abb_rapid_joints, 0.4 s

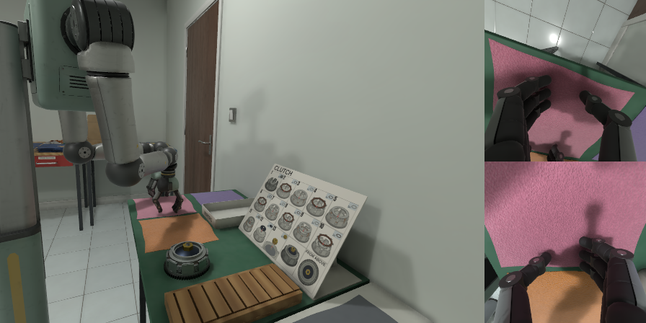R joints 6 -6 -45 82 3 -91 58, 384 80 24, -1 0 -100, 96 -27 0, 44, tips 0 -32 145, 23 30 146, 0 30 147, -23 30 146. L joints -2 -3 14 96 -41 -93 -153, 433 255 26, 1 -1 -100, 100 0 1, 45, tips 0 32 145, 23 -30 147, 0 -30 146, -23 -31 147. Torso joints 905. Base. Camera -93 -880 458, 68 71 -19, 73 -68 7
T_ROB_R: MoveAbsJ [6.2,-6.4,-45.3,82.3,3.3,-91.2,57.8], vmax, fine, tool0;
T_ROB_R: g_MoveTo 43.5;
T_ROB_R: Set_thumb [0.0,-31.6,144.6];
T_ROB_R: Set_index [23.0,30.3,146.3];
T_ROB_R: Set_middle [0.0,29.7,147.0];
T_ROB_R: Set_ring [-23.0,30.5,146.4];
T_ROB_L: MoveAbsJ [-2.3,-3.3,14.1,95.8,-41.3,-93.3,-153.0], vmax, fine, tool0;
T_ROB_L: g_MoveTo 44.9;
T_ROB_L: Set_thumb [0.0,32.2,144.8];
T_ROB_L: Set_index [23.0,-30.2,146.6];
T_ROB_L: Set_middle [0.0,-30.5,146.5];
T_ROB_L: Set_ring [-23.0,-30.6,146.8];
Set_torso [905.1];
Set_base [0.0,0.0,0.0];

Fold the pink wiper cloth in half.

T_ROB_R: MoveAbsJ [6.2,-6.5,-45.4,81.2,3.3,-90.3,57.8], vmax, fine, tool0;
T_ROB_R: g_MoveTo 44.1;
T_ROB_R: Set_thumb [0.0,-32.0,144.7];
T_ROB_R: Set_index [23.0,30.7,146.4];
T_ROB_R: Set_middle [0.0,30.2,147.3];
T_ROB_R: Set_ring [-23.0,30.8,146.4];
T_ROB_L: MoveAbsJ [-2.4,-2.6,13.4,95.0,-41.1,-92.3,-152.4], vmax, fine, tool0;
T_ROB_L: g_MoveTo 45.5;
T_ROB_L: Set_thumb [0.0,31.7,144.7];
T_ROB_L: Set_index [23.0,-30.5,146.6];
T_ROB_L: Set_middle [0.0,-30.7,146.5];
T_ROB_L: Set_ring [-23.0,-31.0,146.8];
